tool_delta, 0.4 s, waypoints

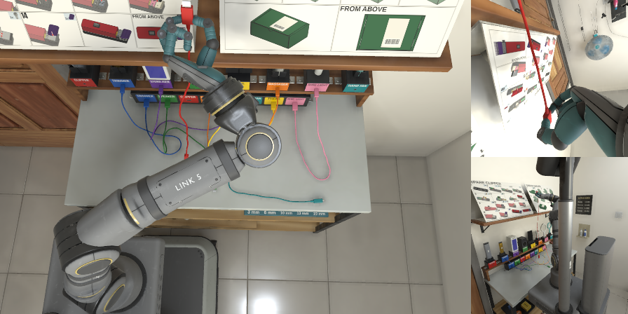R -72 449 354, 2 -43 90, -100 -1 1, 6, tips 14 26 90, 15 51 92, 6 38 52. Base. Camera 1145, 0 96 29, 100 0 0

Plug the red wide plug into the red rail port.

R500500500500500500494t501509495i501491495m500500500 B500500500
